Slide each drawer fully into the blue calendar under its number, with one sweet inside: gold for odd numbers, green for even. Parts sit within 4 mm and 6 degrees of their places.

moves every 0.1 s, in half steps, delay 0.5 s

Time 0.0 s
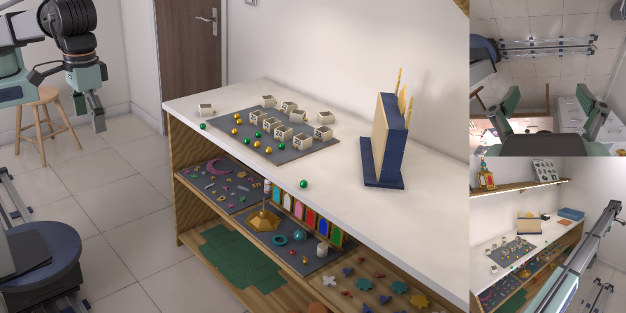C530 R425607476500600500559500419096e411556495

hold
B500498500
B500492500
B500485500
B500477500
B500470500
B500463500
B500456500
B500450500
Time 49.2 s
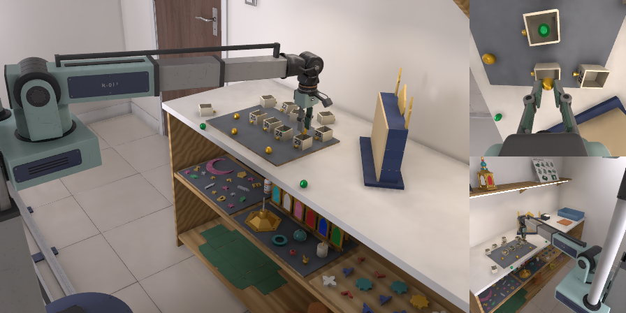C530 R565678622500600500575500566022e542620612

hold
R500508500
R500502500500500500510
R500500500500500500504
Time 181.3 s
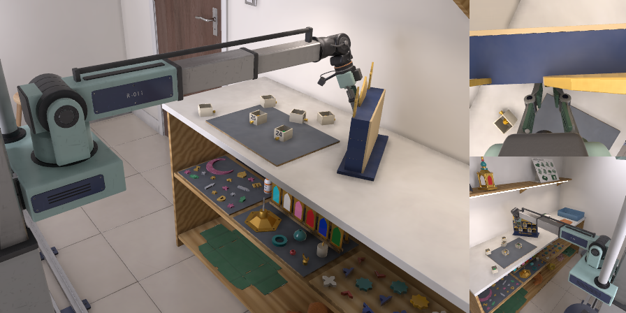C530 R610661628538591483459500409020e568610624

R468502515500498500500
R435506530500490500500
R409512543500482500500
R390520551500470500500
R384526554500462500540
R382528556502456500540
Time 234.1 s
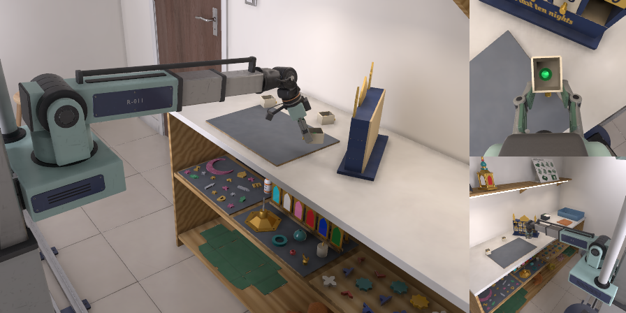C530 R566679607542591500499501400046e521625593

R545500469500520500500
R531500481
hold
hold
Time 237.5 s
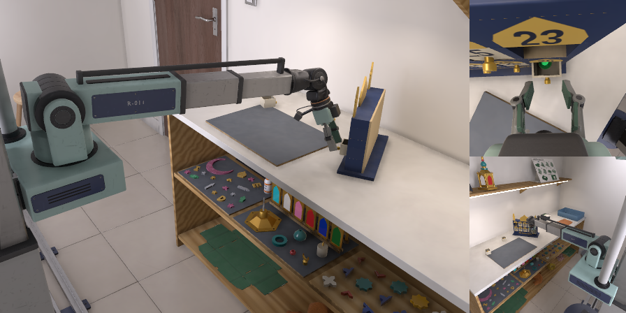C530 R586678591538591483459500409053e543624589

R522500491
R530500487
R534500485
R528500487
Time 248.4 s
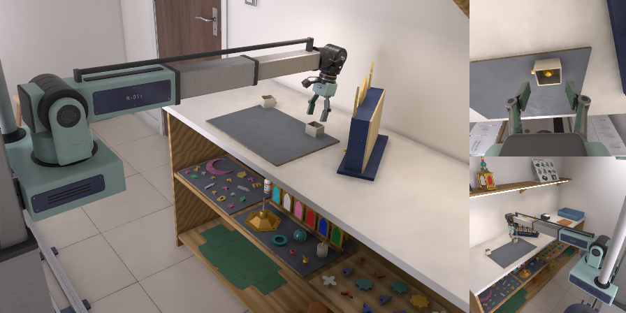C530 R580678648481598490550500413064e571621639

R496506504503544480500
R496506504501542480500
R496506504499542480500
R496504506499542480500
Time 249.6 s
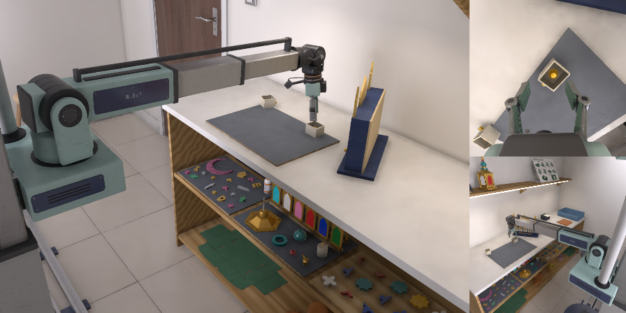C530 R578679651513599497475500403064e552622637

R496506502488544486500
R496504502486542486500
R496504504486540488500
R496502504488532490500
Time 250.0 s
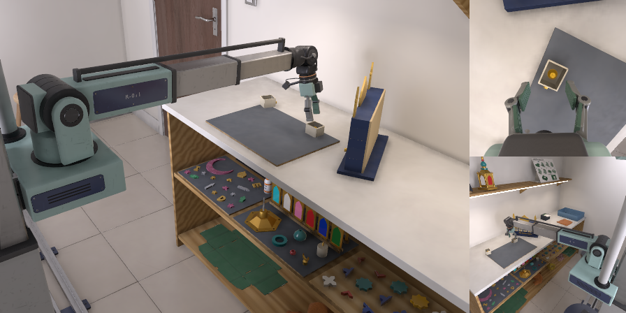C530 R577680652522597487448500414064e545624644

R496502502492524494500
hold
R498500500498506498500
R500500500
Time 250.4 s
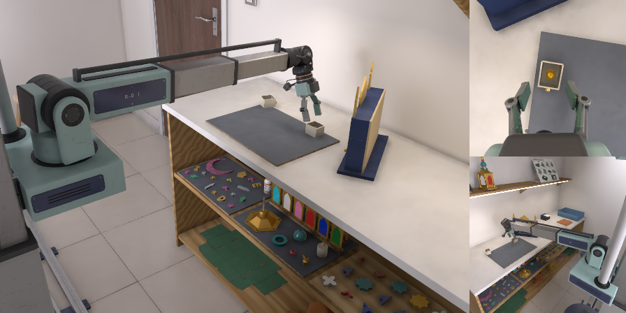C530 R576681652525594475430500428064e544626649

hold
hold
R500514498
R500530498
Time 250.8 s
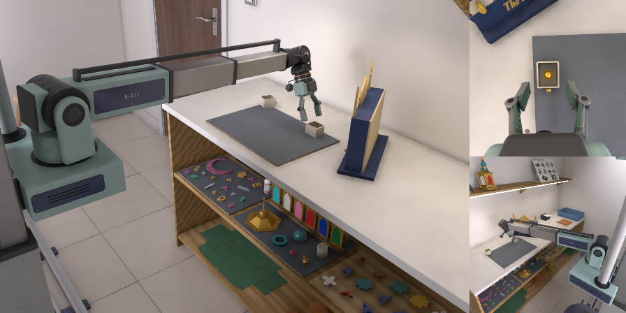C530 R576682653525591466419500441064e544628654

R500544498
R500548500
R500542500
R500532500
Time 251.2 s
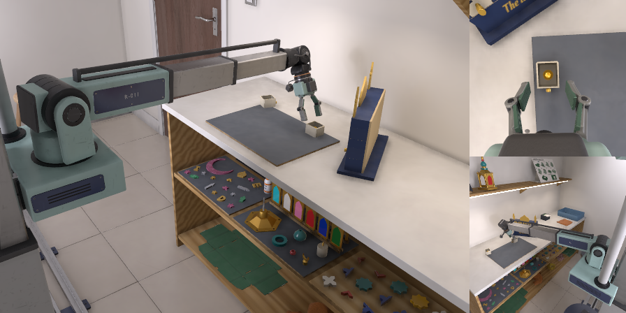C530 R576682653525591466419500441064e544628655

R500522500
hold
R500506500
hold
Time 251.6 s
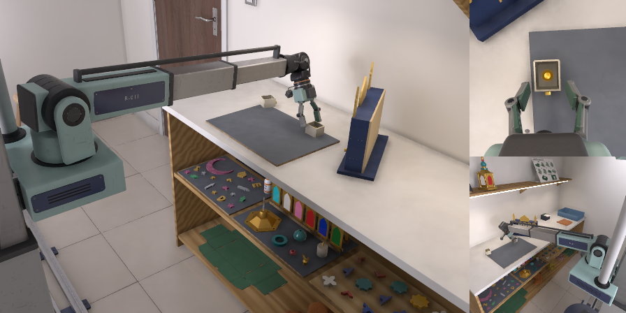C530 R576689652525591466419500441064e544634654

R500500500500500500476
hold
hold
hold
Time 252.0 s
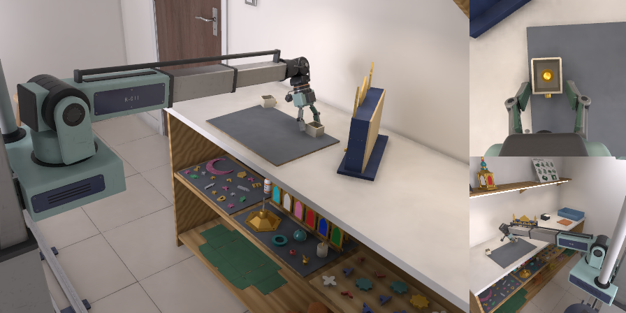C530 R576692652525591466419500441064e544637654

hold
hold
R500500500500500500493
R500500500500500500504
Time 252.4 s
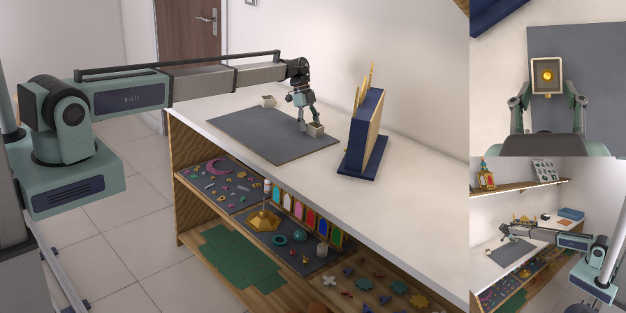C530 R576692652525591466419500441046e544638654

hold
hold
hold
hold
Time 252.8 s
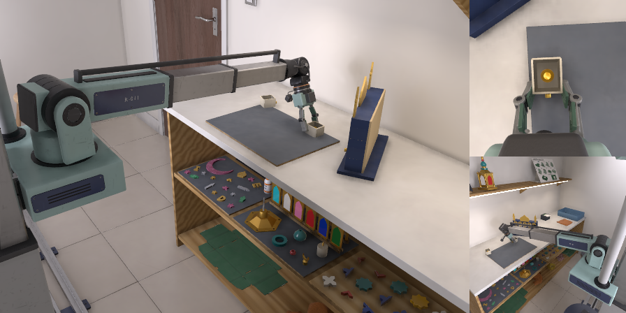C530 R576692652525591466419500441046e544638654

R500484500
R504462498500498500500
R516426496500490500500
R530402493500482500500
R550400492500470500500
R564416488500460500500
R574432488500454500500
R578440486500452500500
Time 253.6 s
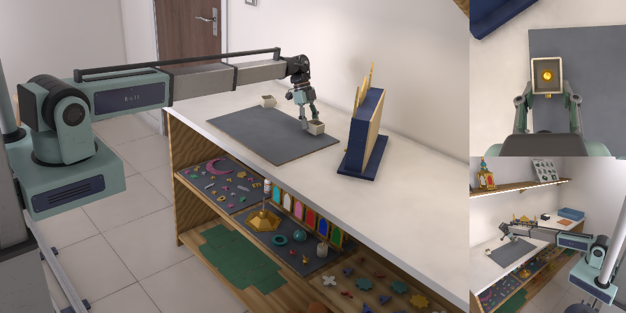C530 R576689652525591466420500440046e544635654

R583442485500452500500
R581448482500456500500
R571464482500468500500
R559478482500480498500
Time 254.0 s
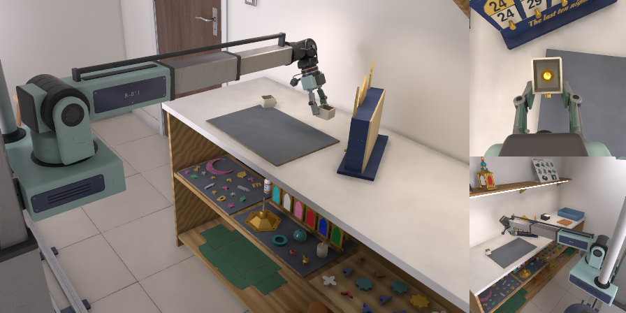C530 R586672650532591473435500424046e550619649

R536492487
hold
hold
hold
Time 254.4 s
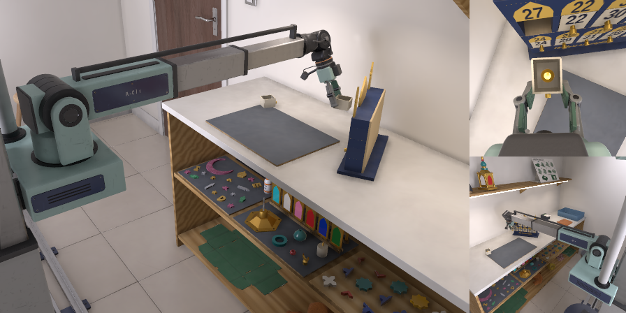C530 R600663648537591482456500410046e560611642

R508500496
R516500492500502502500
R528500489
R534500485
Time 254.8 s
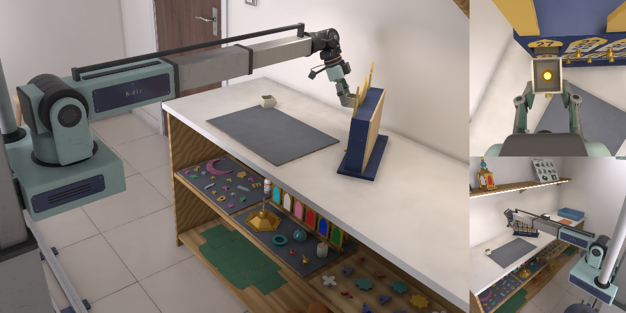C530 R605662646539591483460500408046e563610640

R539500483
R539500483
R532500485
R524500489
R514500494
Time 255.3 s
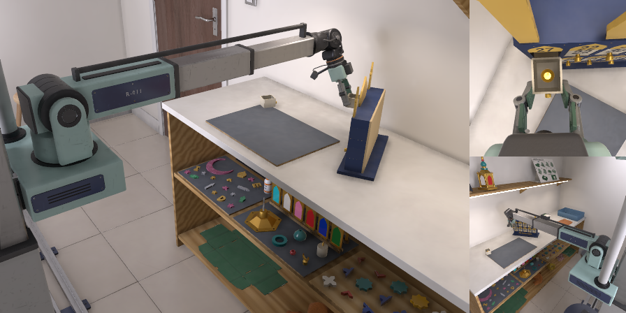C530 R607662645538591483459500409046e566610640

R506500498500500500510
R502500500500500500507
hold
hold
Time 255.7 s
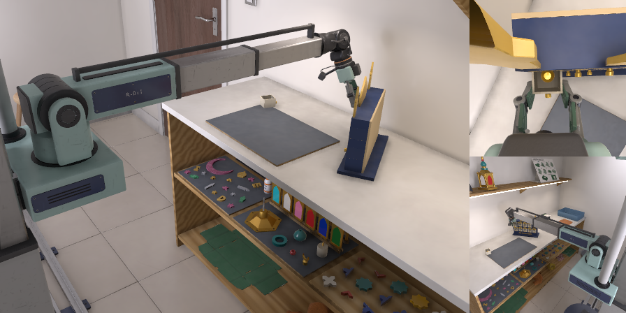C530 R614662642538591483459500409046e572610637

hold
R492500504
R482498507
R472496511
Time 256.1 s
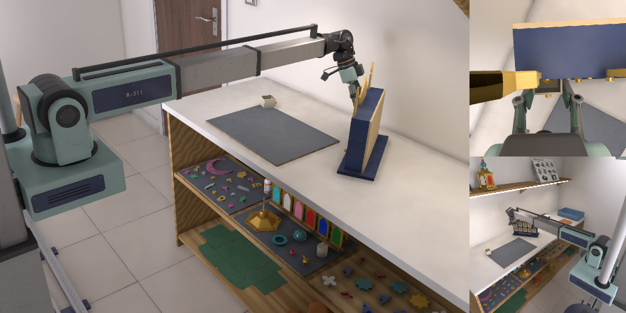C530 R615662641538591483459500409056e574610637

R470496513500500498500
R476498511
hold
R494500502
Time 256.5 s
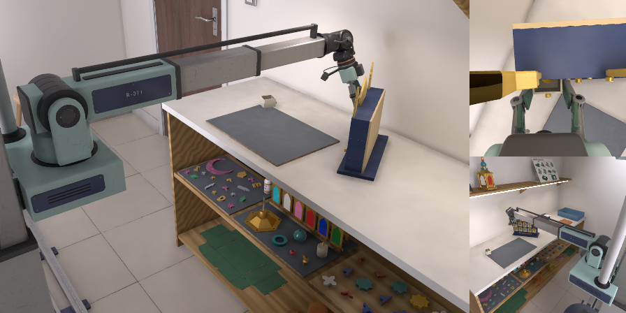C530 R615662642538591483459500409053e573610637

hold
R500500500500500500467
R500500500
hold
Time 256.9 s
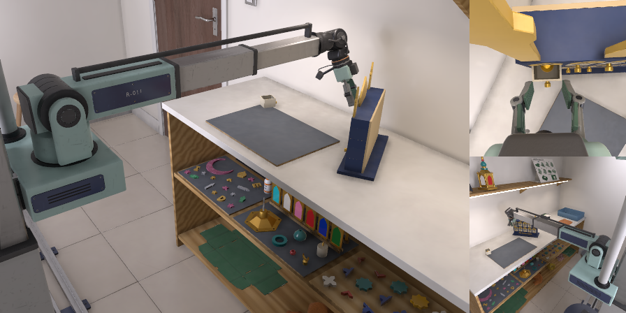C530 R610661644538591483459500409053e568610639

hold
hold
hold
R506500498
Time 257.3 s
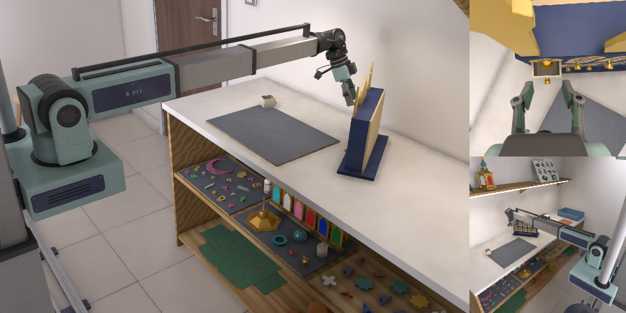C530 R610661644538591483459500409051e568610639

R516500492
R526500489
R534500485
R532500487
R524500491
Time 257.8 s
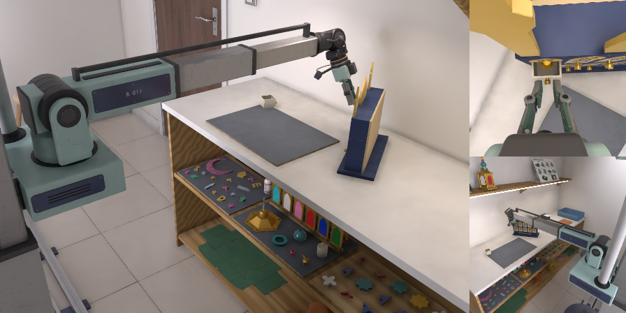C530 R610661644538591483459500409020e568610639

R514500494
hold
hold
hold
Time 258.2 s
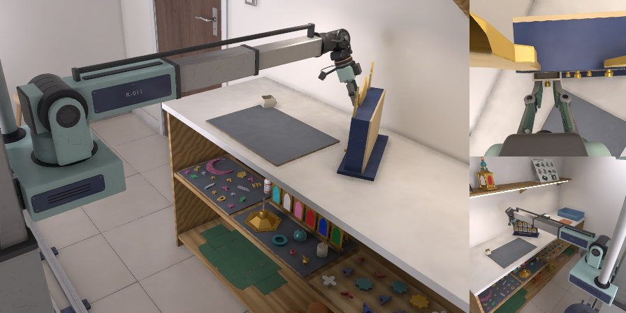C530 R614661642538591483459500409020e571610637

R488500506
R470500515
R441504534502504504500
R420508554502512506500
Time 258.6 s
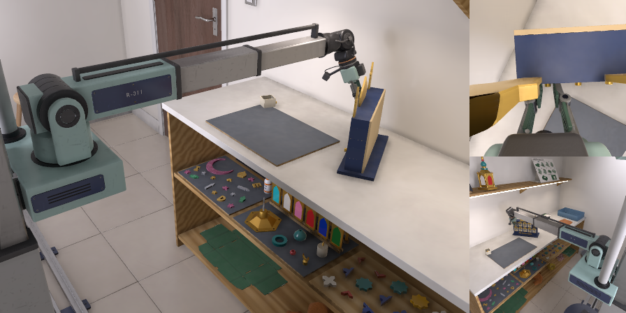C530 R617661641538591483459500409020e574609636

R408514573504520510500
R407520585506526512540
R407522591508528514540
R407524591510530514540
R407522593510532514538
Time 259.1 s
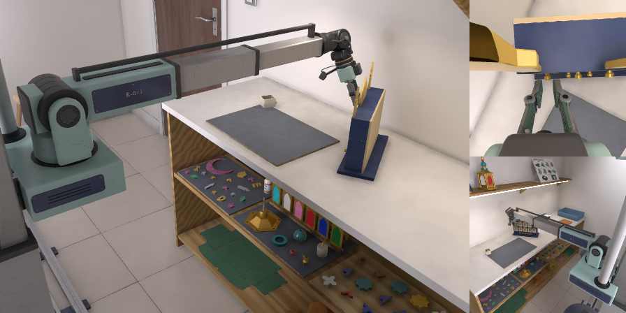C530 R610661644537591483458500409020e568610640

R407522593510532512500
R409522593512532512500
R407522593512530512500
R407522593514530512500
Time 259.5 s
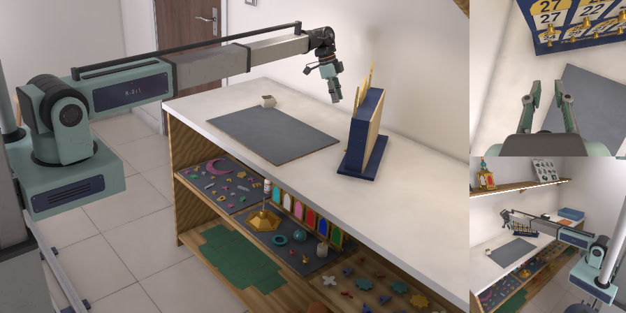C530 R596664657530594481447500415035e561611651

R407522593514532512500
R407522593514532510500
R409522593514532510500
R409522595514530508500
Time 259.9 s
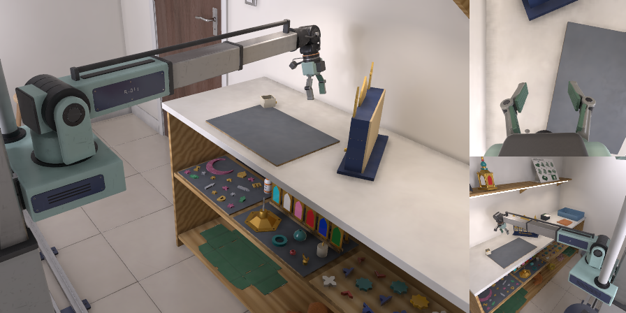C530 R578669675518597483430500429073e550613668

R409524593514530508500
R411524591514530508500
R415522585514528506500
R432516570512524506500
